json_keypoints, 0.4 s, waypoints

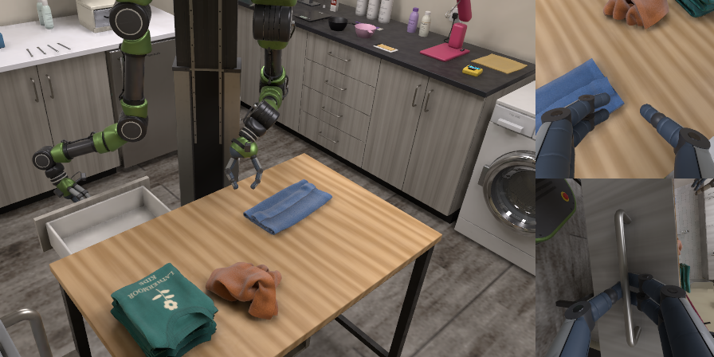R 205 -411 725, 52 77 -36, 29 23 93, 0, tips 0 -4 145, 12 7 146, -12 3 144. L 341 142 932, 57 4 -82, 7 -100 0, 39, tips 0 29 146, 12 -27 146, -12 -27 147. Base. Camera 1674 122 1851, -83 6 -56, 4 100 5
{"right": {"points": [142.2, -504.2, 767.9, 201.9, -413.6, 715.8, 207.7, -409.0, 734.4], "thumb": [0.0, -4.3, 145.3], "index": [11.5, 7.4, 146.4], "middle": [-11.5, 2.7, 143.8]}, "left": {"points": [272.0, 137.4, 1030.0, 342.8, 112.7, 931.8, 338.9, 171.5, 931.8], "thumb": [0.0, 28.7, 145.6], "index": [11.5, -27.1, 146.4], "middle": [-11.5, -27.5, 146.6]}, "base": [0.0, 0.0, 0.000]}

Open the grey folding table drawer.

{"right": {"points": [129.2, -515.4, 770.2, 188.9, -424.8, 717.9, 194.7, -420.2, 736.4], "thumb": [0.0, 8.2, 138.9], "index": [11.5, -4.5, 140.3], "middle": [-11.5, -9.2, 136.8]}, "left": {"points": [271.6, 137.7, 1030.0, 342.5, 112.6, 931.9, 338.6, 171.9, 931.9], "thumb": [0.0, 28.9, 145.6], "index": [11.5, -27.2, 146.4], "middle": [-11.5, -27.3, 146.4]}}
